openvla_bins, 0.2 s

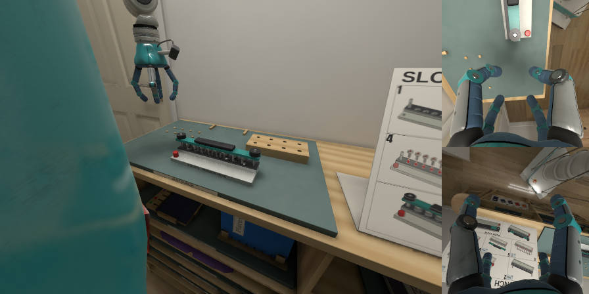R 348 -22 -71, 0 88 47, -57 -39 72, 126, tips 0 -73 123, 72 0 123, 0 72 123, -72 0 123. L -182 -147 430, 0 88 47, 24 46 -86, 59, tips 0 36 123, 36 0 123, 0 -36 123, -37 0 123. Base. Head 55 28. Camera 264, 0 -88 -47

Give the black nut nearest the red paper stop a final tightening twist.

128 128 128 128 128 128 255 128 128 128 128 128 128 128 128 128 128 128 128 117 118 130 128 100 113 120 128 128 128 128 128 128 128 128 128 128 128 128 128 128 128 128 128
